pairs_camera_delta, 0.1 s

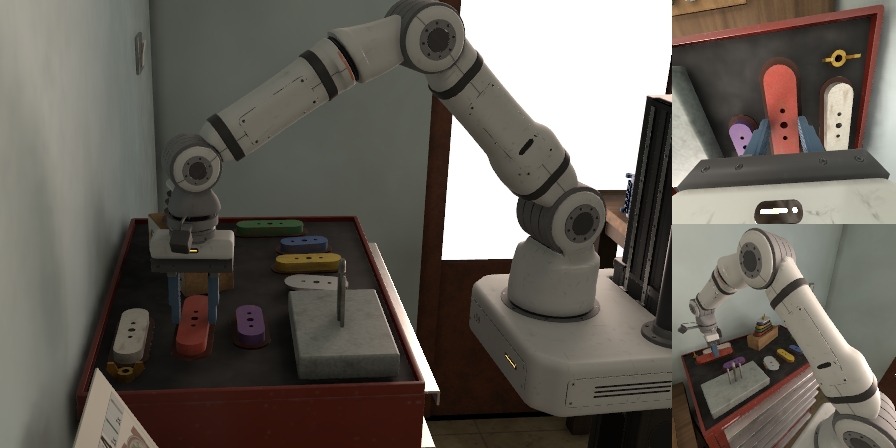R -202 128 1240, -4 94 34, -100 -1 -8, 40. Base. Camera 1568, 3 -94 -34

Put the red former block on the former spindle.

position x=+36 y=-42 z=-9 rotation rx=+0.0 ry=-0.5 rz=-0.2 grip=-11 | base forward=+0 left=+0 turn_left=+0.0
